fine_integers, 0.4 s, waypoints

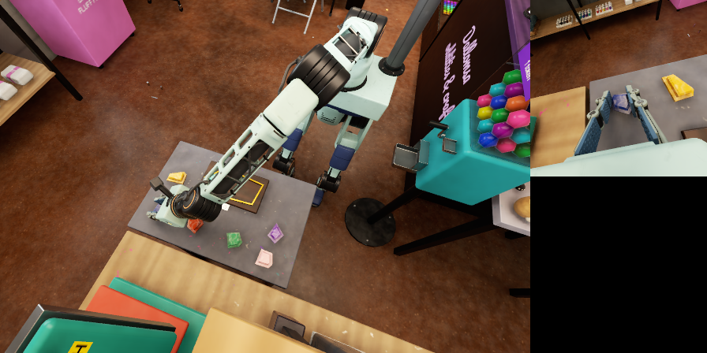R 671 -360 34, 9 -69 -72, -99 -13 0, 33. Base. Camera 757 26 745, -41 -17 -90, -42 91 2
67086,-35960,3378,18916,-16696,7733,3336,0,0,0

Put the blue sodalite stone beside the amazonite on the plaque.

66622,-35424,7714,19903,-15810,8156,2821,-16,0,0
